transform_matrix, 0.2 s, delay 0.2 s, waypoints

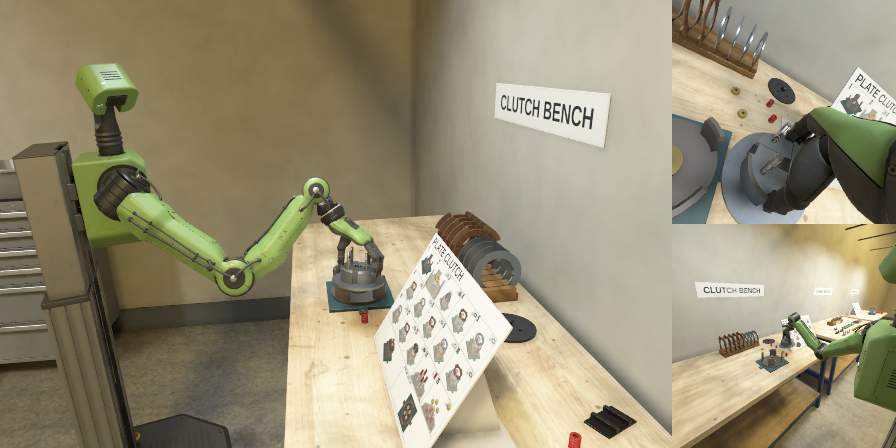R 596 -380 148, -7 -5 -100, 79 -61 -3, 74, tips 14 6 125, 21 93 127, 5 98 125, -12 94 122. Base. Camera 171 -1427 646, 32 89 -32, 94 -35 -5
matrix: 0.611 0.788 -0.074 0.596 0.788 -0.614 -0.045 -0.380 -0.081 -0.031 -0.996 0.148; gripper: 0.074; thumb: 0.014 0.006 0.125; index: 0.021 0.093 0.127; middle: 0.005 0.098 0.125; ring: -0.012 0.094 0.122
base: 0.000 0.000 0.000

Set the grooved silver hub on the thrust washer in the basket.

matrix: 0.423 0.906 0.013 0.633 0.906 -0.423 0.004 -0.287 0.009 0.010 -1.000 0.146; gripper: 0.060; thumb: 0.018 0.049 0.116; index: 0.020 0.073 0.128; middle: 0.005 0.077 0.123
base: 0.000 0.000 -0.001
